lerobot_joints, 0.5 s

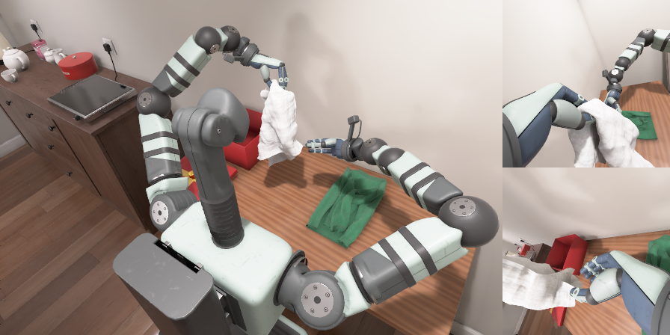R joints 124 39 59 107 2 -23 40, 475 38 236, -39 92 -9, 78 28 -56, 29, tips 13 18 105, 17 60 105, 4 60 105, -10 61 102. L joints 143 41 73 72 54 -65 -65, 470 136 395, -22 -43 -88, -58 78 -24, 0, tips 12 -30 105, 18 -44 106, 2 -42 106, -11 -40 103. Torso joints 583. Base. Camera -204 -329 863, 54 50 -67, 59 -80 -11
{"right_j1.pos": 123.9, "right_j2.pos": 39.4, "right_j3.pos": 59.2, "right_j4.pos": 106.7, "right_j5.pos": 2.2, "right_j6.pos": -23.5, "right_j7.pos": 40.2, "right_grip.pos": 36, "right_thumb_x.pos": 12.6, "right_thumb_y.pos": 18.4, "right_thumb_z.pos": 104.7, "right_index_x.pos": 17.3, "right_index_y.pos": 59.9, "right_index_z.pos": 105.2, "right_middle_x.pos": 3.8, "right_middle_y.pos": 60.2, "right_middle_z.pos": 105.3, "right_ring_x.pos": -10.4, "right_ring_y.pos": 60.6, "right_ring_z.pos": 102.4, "left_j1.pos": 142.6, "left_j2.pos": 40.7, "left_j3.pos": 73.5, "left_j4.pos": 72.1, "left_j5.pos": 54.3, "left_j6.pos": -64.9, "left_j7.pos": -65.1, "left_grip.pos": 0, "left_thumb_x.pos": 12.2, "left_thumb_y.pos": -30.2, "left_thumb_z.pos": 105.3, "left_index_x.pos": 18.2, "left_index_y.pos": -43.8, "left_index_z.pos": 106.0, "left_middle_x.pos": 2.4, "left_middle_y.pos": -42.0, "left_middle_z.pos": 106.4, "left_ring_x.pos": -11.3, "left_ring_y.pos": -39.5, "left_ring_z.pos": 102.9, "t1.pos": 582.6, "forward.pos": 0.0, "left.pos": 0.0, "turn_left.pos": 0.0}

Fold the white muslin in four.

{"right_j1.pos": 124.1, "right_j2.pos": 37.2, "right_j3.pos": 60.3, "right_j4.pos": 109.5, "right_j5.pos": 2.3, "right_j6.pos": -18.9, "right_j7.pos": 42.0, "right_grip.pos": 36, "right_thumb_x.pos": 12.8, "right_thumb_y.pos": 18.0, "right_thumb_z.pos": 104.1, "right_index_x.pos": 17.2, "right_index_y.pos": 60.1, "right_index_z.pos": 105.2, "right_middle_x.pos": 3.7, "right_middle_y.pos": 60.2, "right_middle_z.pos": 105.4, "right_ring_x.pos": -10.4, "right_ring_y.pos": 60.5, "right_ring_z.pos": 102.5, "left_j1.pos": 142.6, "left_j2.pos": 40.7, "left_j3.pos": 73.5, "left_j4.pos": 72.1, "left_j5.pos": 54.4, "left_j6.pos": -64.9, "left_j7.pos": -65.0, "left_grip.pos": 0, "left_thumb_x.pos": 16.9, "left_thumb_y.pos": -64.4, "left_thumb_z.pos": 87.5, "left_index_x.pos": 15.3, "left_index_y.pos": -23.3, "left_index_z.pos": 95.5, "left_middle_x.pos": 4.4, "left_middle_y.pos": -30.8, "left_middle_z.pos": 99.9, "left_ring_x.pos": -10.9, "left_ring_y.pos": -38.8, "left_ring_z.pos": 102.4, "t1.pos": 582.6, "forward.pos": -0.1, "left.pos": 0.0, "turn_left.pos": 0.0}
